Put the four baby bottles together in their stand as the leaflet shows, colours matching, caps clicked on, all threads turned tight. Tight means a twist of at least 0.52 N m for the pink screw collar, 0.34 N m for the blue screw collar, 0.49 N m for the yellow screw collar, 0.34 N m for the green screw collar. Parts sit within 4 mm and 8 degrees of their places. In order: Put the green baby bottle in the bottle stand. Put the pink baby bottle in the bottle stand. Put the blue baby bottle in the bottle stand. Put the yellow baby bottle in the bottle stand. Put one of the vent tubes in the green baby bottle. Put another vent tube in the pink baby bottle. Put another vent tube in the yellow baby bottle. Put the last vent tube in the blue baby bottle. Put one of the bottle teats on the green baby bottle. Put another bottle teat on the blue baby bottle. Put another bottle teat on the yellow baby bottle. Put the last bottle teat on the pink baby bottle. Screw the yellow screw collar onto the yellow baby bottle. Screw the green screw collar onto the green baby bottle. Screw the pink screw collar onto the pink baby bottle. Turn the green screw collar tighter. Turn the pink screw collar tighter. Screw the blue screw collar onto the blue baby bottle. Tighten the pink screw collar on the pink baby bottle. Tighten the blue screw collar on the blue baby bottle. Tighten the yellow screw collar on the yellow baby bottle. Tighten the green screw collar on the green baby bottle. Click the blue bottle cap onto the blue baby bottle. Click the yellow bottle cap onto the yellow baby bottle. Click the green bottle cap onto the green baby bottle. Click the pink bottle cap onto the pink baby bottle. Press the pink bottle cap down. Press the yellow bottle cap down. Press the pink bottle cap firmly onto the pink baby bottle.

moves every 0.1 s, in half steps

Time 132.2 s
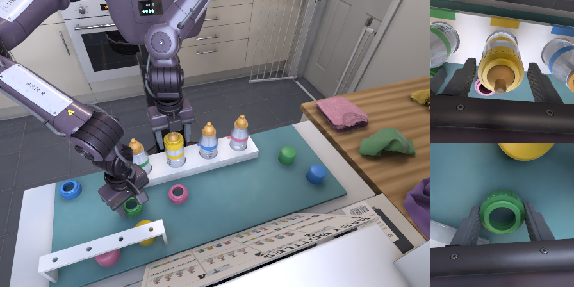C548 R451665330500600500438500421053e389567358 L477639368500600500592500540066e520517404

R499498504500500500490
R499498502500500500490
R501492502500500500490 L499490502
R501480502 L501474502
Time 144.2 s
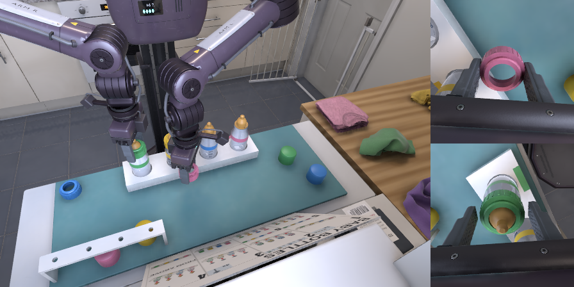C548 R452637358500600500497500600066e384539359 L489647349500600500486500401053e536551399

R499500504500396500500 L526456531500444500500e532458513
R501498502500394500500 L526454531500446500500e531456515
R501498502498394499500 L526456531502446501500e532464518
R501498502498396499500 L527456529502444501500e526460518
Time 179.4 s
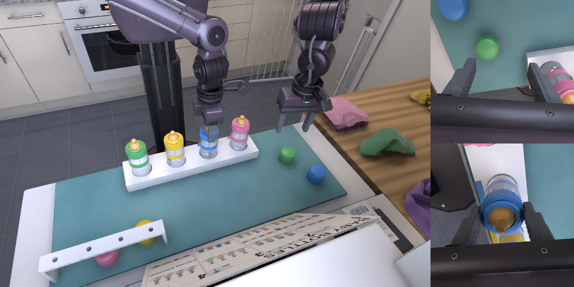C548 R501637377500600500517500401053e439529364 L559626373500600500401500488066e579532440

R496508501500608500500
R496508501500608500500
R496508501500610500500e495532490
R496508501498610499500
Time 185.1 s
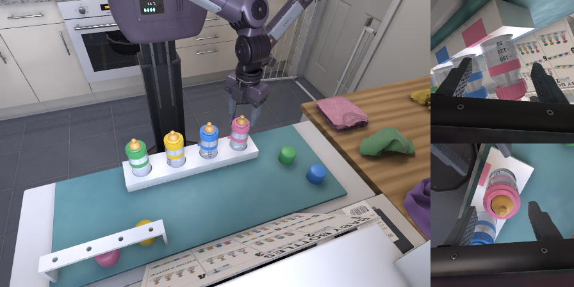C548 R525630387500600500583501444066e458526379 L528647400488544411589465470076e584566488

R498534501500394500500e507528496 L481514501502474528500
R498528501500408500500e507526496 L483514495499474525500
R498522501500426500500e505520497 L487512488498474522500
R496516501500450500500e503518497 L490508483496476522500
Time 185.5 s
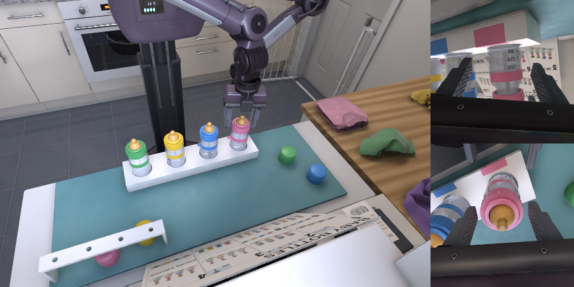C548 R525636387500600500599500511066e459531378 L525650399497542409598484489076e582577482

R496508501500472500500e501516496 L495506482496478520500
R498502501500486500500e499512496 L497502480494478519500
L500500477495480517500
L501500461497488510500
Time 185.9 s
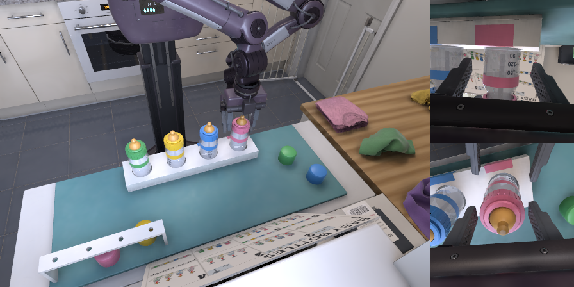C548 R525638387500600500597500525066e459533377 L525651394506539408600499506076e579585477

L503500447
L501498454
L500498473
L499496489
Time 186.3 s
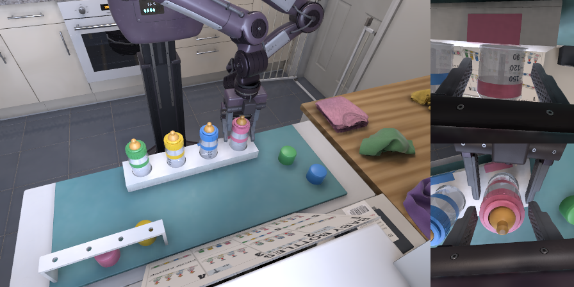C548 R525638386500600500597500524066e459533377 L526652385507539408600500508076e578586473

hold
L498498501
hold
hold
hold
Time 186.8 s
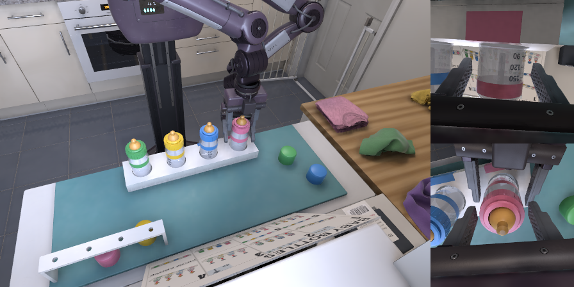C548 R525638387500600500597500524066e459533377 L526652384507539408600500508076e579586473

L496500501
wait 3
R498498501500500500460 L498498501500500500460
R498498501500500500460 L498498501500500500460
R498498501500500500460 L498498501500500500460
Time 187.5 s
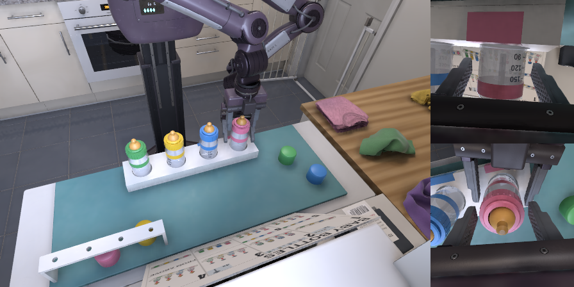C548 R525638387499600500597501524066e459533377 L526652384507539408600500508076e578586473

hold
L498498501500500500460
R496500501499500498460 L498498501500500500460
R496500501499500498490 L498498501500500500490
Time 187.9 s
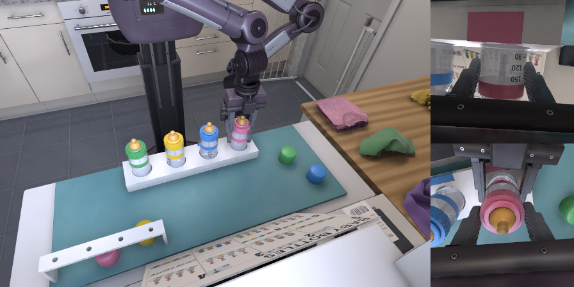C548 R525638387500600500597500524053e459533377 L525652384507539408600500507054e578586473

R496500501500500500490 L498498501500500500490
R498502501500508500490 L498498501500500500490
R496504501500524500500
R496506501500550500500
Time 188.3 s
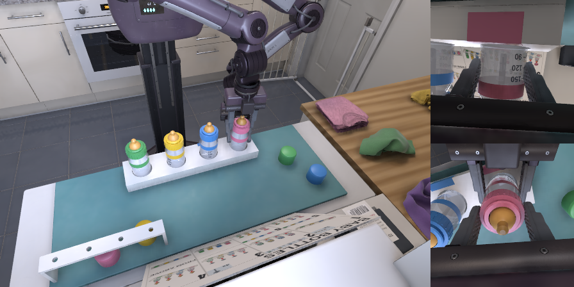C548 R525638387500600500599500511053e459534377 L525652384507539408600500507054e578586473

R496506501500582500500
R496506501500604500500
R498506501500610500500
R498506501500610500500
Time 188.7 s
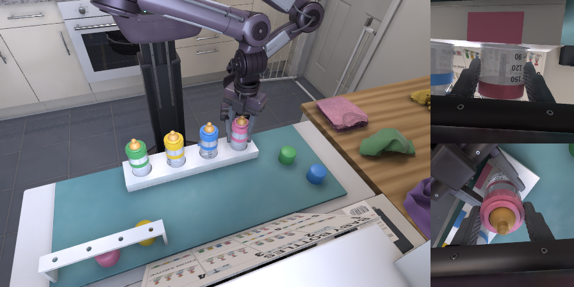C548 R525638387500600500580500440053e458540374 L525652384507539408600500507054e578586473

R496506501500610500500
R496506501500610500500e497518495
R496506501500610500500e502508501
R498506501500610500500e502508501
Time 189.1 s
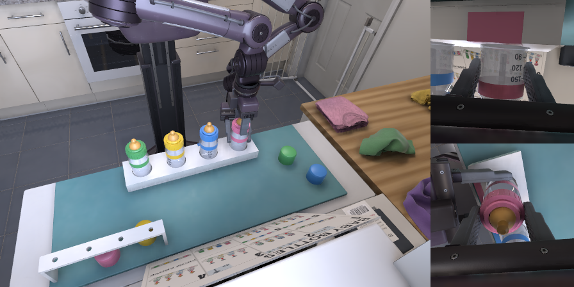C548 R525638387500600500509500400053e457544373 L525652384507539408600500507054e578586473

R498506501500610500500e503500503
R498506499500610500500e503500503
R498504499500610500500e502508501
R498504499500612500500e502506501
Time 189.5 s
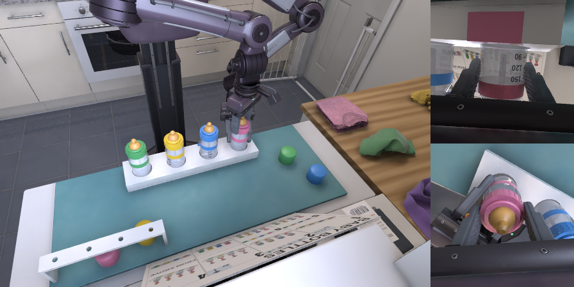C548 R525638387500600500433500426053e457544373 L525652384507539408600500507054e579586473

R496504501498612499500e500500500 L498498501
R496504501498610499500e500502500
R498504499500610500500e503502503
R498504499500610500500e502506501
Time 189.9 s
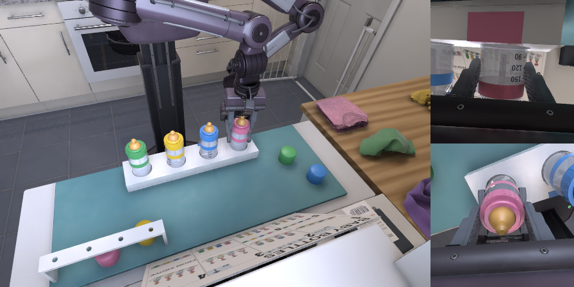C548 R525638387500600500400500500053e457544373 L525652384507539408600500507054e579586473

R496504499498610499500e502506501
R496504499498610499500e503500503
R496504499500610500500e500502500
R496504499500610500500e503502503
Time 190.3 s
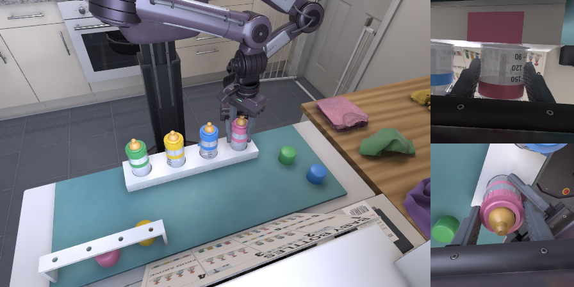C548 R525638387500600500432500574053e457544373 L525652384507539408600499507054e579586473

R496502499500610500500e503506503 Le502496494
R496502501498610499500e505506504
R496502499500612500500e503500503
R496502499500614500500e503500503
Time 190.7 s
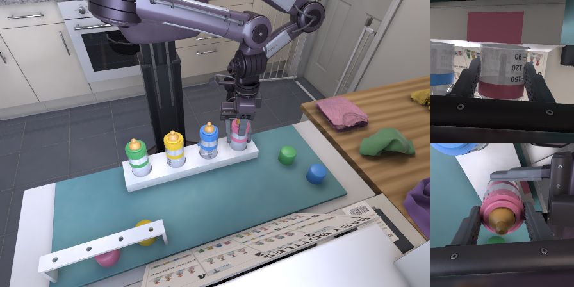C548 R525638387500600500507500600053e457544373 L525652384505539408600500506054e579586473

R496502501500614500500e502508501
R498502501500608500500
R498502499500596500500
R496502499500574500500
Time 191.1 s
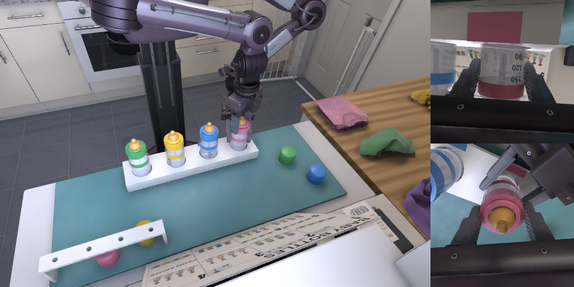C548 R525638387500600499569501573053e457547372 L525652384503539408600500503054e580584473

R496502499501542498500
hold
hold
hold
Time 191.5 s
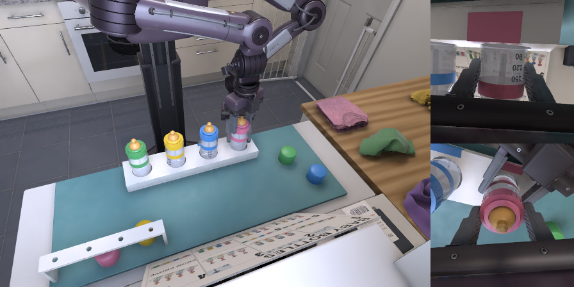C548 R525638387500600500575500566053e456548372 L525652384504540408600499504054e579584473

R498502499500508500513 L500498500498492501522
hold
L500498500
hold
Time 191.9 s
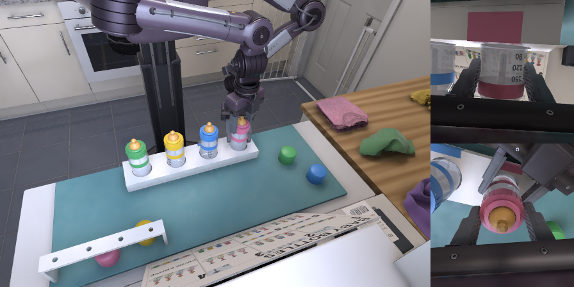C548 R525638387500600500576500565061e456548372 L525652384505539408600500506056e579585473

hold
hold
R497498503500502500500
hold
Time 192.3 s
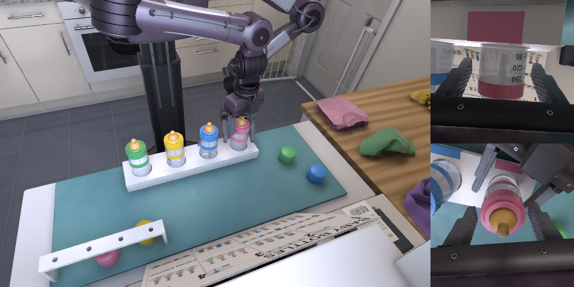C548 R525639387500600500577500563066e456549372 L525652384507539408600500507076e579586472

R498494501500492500500 L498498508
R498490499500478500500e503486503 L496498520
R498484501500456500500e501474502 L494500536
R497478503500434500500e501466504 L493500552
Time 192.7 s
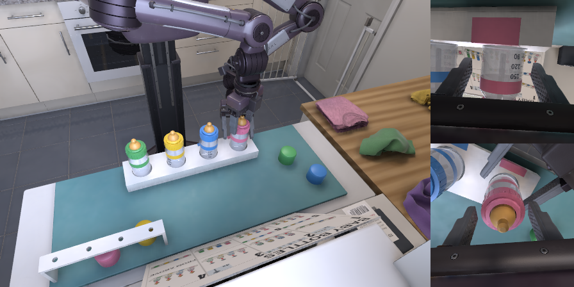C548 R525636387500600500559500581066e456546372 L525652390507539408600500507076e579586474

R497472503500416500500 L493498560
R498468501500406500500 L487498559e497502532
R496466501500400500500 L481498542e492508529
R496464501500396500500 L476500518e489516516
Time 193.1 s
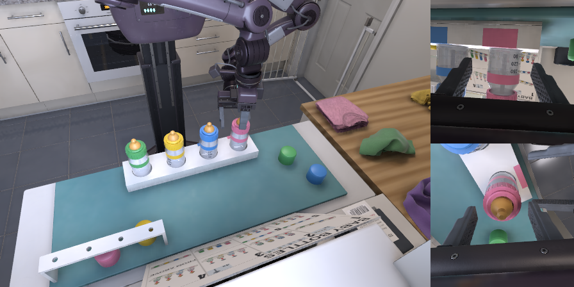C548 R525629387500600500490500600066e456536373 L522651400507539408600500507076e578586481

R494466498500396500500 L461500497e480530503
R494468498500396500500 L442500483e469550499
R487470496500398500500 L428498475e456562502
R478476496500400500500 L424498474e447566503
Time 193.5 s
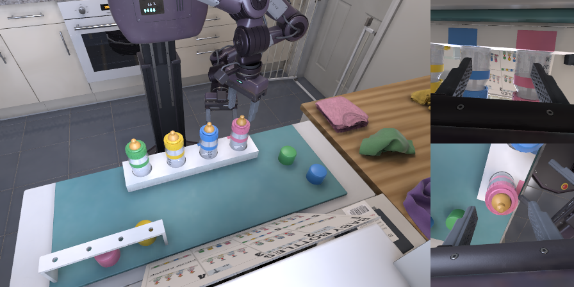C548 R523623386500600500423500563066e455526376 L510652396507539408600500507076e571597481

R473484492500400500500 L433498472e448556506
R469490491500398500500 L449498468e459542498
R468494489500398500500 L471500458
R468498489500398500500 L487500444
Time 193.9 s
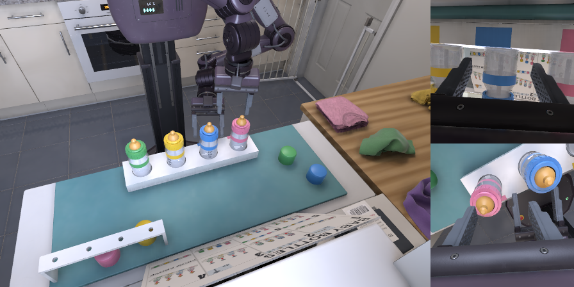C548 R517621384500600500400500491066e450517377 L500652387507538408600500508076e561607480

R468500489500396500500e484464512 L500498437
R466500488500396500500e485462516 L502498442
R465498490500398500500e483470510 L500498456
R465498490500398500500e481482501 L499498475
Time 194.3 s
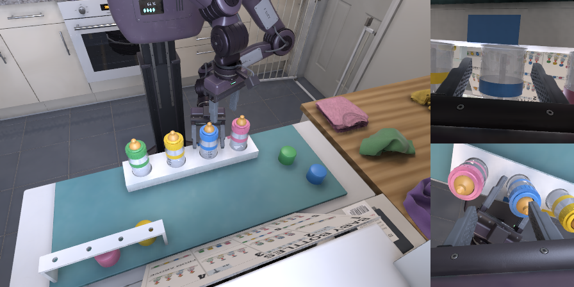C548 R510621381500600500437500422066e446509380 L501652376507539408600500507076e560609474

R467498490500396500500e482482503 L498498487
R468500489500396500500e482486499
R469506491500398500500e485488500
R471512492500400500500e489498495
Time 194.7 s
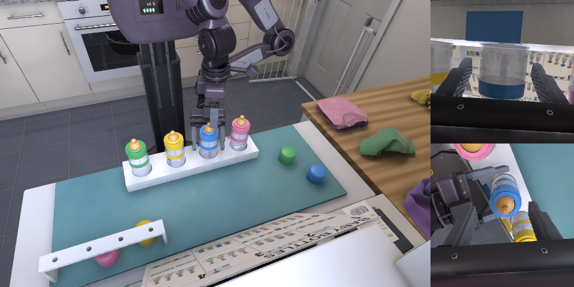C548 R504622378500600500510500401066e442505380 L501652374507539408600500507076e560609473

R477518493500400500500e494510486
R485526496500398500500e502518486
R492532498500396500500e507524483
R496532501500396500500e508530481
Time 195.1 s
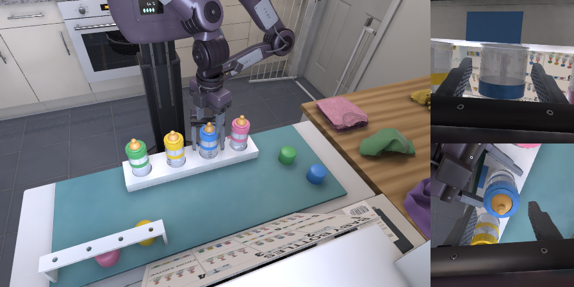C548 R501628377500600500578500437066e442508377 L501651375507539408600500507076e560609473

R498532501500398500500e506534479
R498532501500398500500e510528486
R498528501500404500500e518512503
R498524501498418499500e521502512
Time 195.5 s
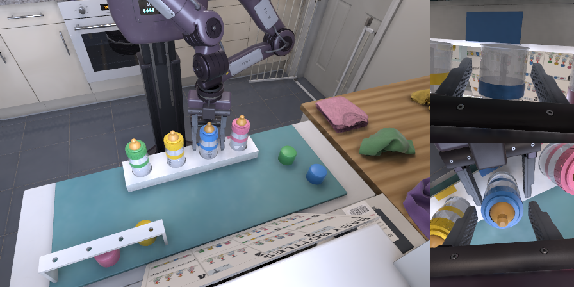C548 R501636377500600500600500506066e444513375 L501652374507539408600500507076e560609473

R498516501498440499500
R498510501500462500500
R498504501500482500500
R498500501500494500500
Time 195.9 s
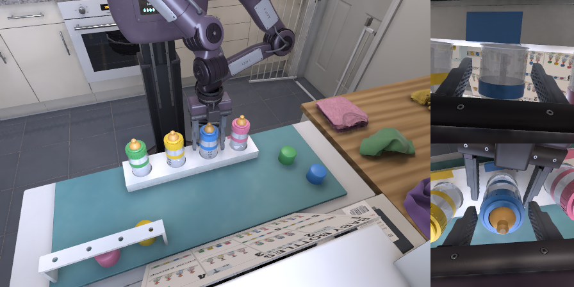C548 R501638377500600500595500531066e447513377 L501652375507539408600500507076e560608473

hold
hold
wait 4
R499500502500500500460 L498498501500500500460
R499500502500500500460 L498498501500500500460
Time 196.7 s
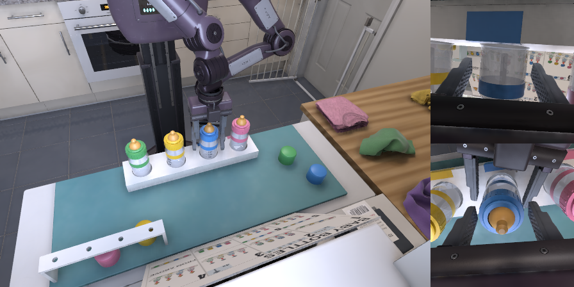C548 R501638377500600500595500531066e447513377 L501651375507539408600500507076e560608473

R498498501500500500460 L498498501500500500460
R496498501500500500460
R498498501501500498490 L498500501501500498460
R498498501501500498490 L498500501501500498460
